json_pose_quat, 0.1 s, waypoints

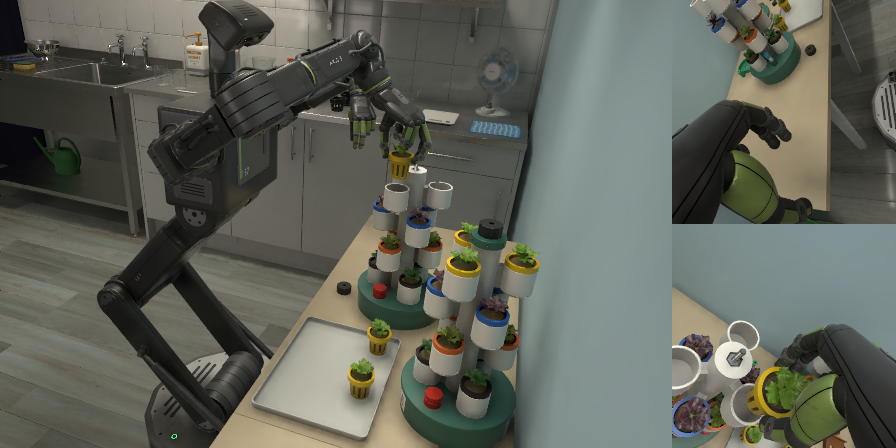R 471 -53 406, 0 1 -100, 100 1 0, 46, tips 15 15 125, 24 77 126, 6 77 125, -10 43 56, -22 42 51. L 223 449 263, 0 0 -100, -49 87 0, 61, tips 15 -8 124, 24 -85 126, 6 -85 125, -10 -40 66, -22 -39 59. Base. Camera 664 -1060 734, -28 85 -44, 94 33 6
{"right": {"position": [0.471, -0.053, 0.406], "rotation": [0.002, -0.703, -0.712, -0.002], "gripper": 0.046, "thumb": [0.015, 0.015, 0.125], "index": [0.024, 0.077, 0.126], "middle": [0.006, 0.077, 0.125], "ring": [-0.010, 0.043, 0.056], "little": [-0.022, 0.042, 0.051]}, "left": {"position": [0.223, 0.449, 0.263], "rotation": [0.001, -0.255, 0.967, 0.000], "gripper": 0.061, "thumb": [0.015, -0.008, 0.124], "index": [0.024, -0.085, 0.126], "middle": [0.006, -0.085, 0.125], "ring": [-0.010, -0.040, 0.066], "little": [-0.022, -0.039, 0.059]}, "base": [0.000, 0.000, 0.000]}

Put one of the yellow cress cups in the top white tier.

{"right": {"position": [0.472, -0.051, 0.394], "rotation": [0.004, -0.704, -0.710, -0.006], "gripper": 0.032, "thumb": [0.015, 0.027, 0.123], "index": [0.024, 0.070, 0.125], "middle": [0.006, 0.071, 0.124], "ring": [-0.011, 0.043, 0.056], "little": [-0.021, 0.041, 0.052]}, "left": {"position": [0.222, 0.447, 0.264], "rotation": [0.001, -0.258, 0.966, 0.001], "gripper": 0.062, "thumb": [0.016, -0.008, 0.124], "index": [0.024, -0.085, 0.125], "little": [-0.021, -0.039, 0.059]}}
